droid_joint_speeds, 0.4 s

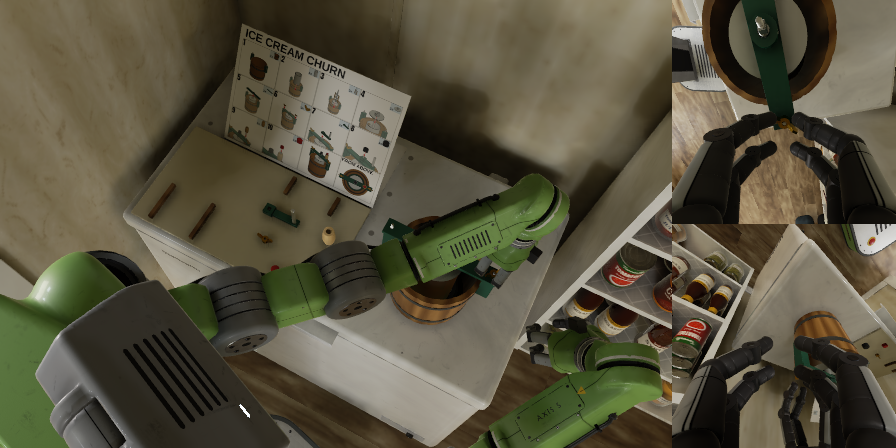R joints 18 -3 71 52 153 141 -24, 573 -244 276, 27 36 -89, -80 60 0, 22, tips 18 -19 147, 18 19 147, -18 19 147, -18 -19 147. L joints -28 61 8 37 131 133 -20, 629 -100 257, 0 0 -100, 100 1 0, 15, tips 19 15 147, 18 -16 147, -18 -15 146, -18 15 146. Torso joints 836. Base. Camera 97 -167 1370, 32 29 -90, 66 -75 0

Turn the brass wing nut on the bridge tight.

[0.00, 0.00, 0.00, 0.00, 0.00, 0.00, 0.00, 0.83, 0.000, 0.000, 0.000, 0.000, 0.000, 0.000, 0.000, 0.000, 0.000, 0.000, 0.000, 0.000, 0.00, 0.07, -0.24, 0.18, -0.01, 0.01, 2.19, 0.89, 0.000, -0.004, 0.000, 0.000, 0.003, 0.001, 0.000, 0.000, 0.000, 0.000, -0.002, 0.003, 0.000, 0.000, 0.000, 0.000]
